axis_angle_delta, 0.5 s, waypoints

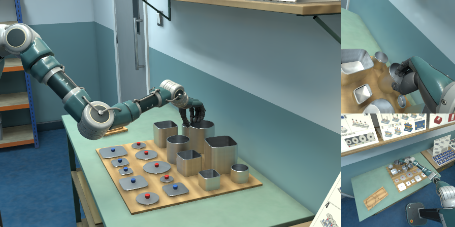R 326 -699 961, 21 -13 -97, 81 -53 25, 24, tips 15 27 124, 21 66 126, 4 66 125, -12 67 122, -28 69 109. Base. Camera -1221 -682 1510, 95 4 -32, 3 -100 -2

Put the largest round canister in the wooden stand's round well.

position: 0.0 -0.5 -4.8; rotation: -0.65 -0.45 0.62 0.8; gripper: 2.4; thumb: 0.0 0.0 0.0; index: 0.0 0.0 0.0; middle: 0.0 0.0 0.0; ring: 0.0 0.0 0.0; little: 0.0 0.1 0.0
base: 0.0 0.0 0.0
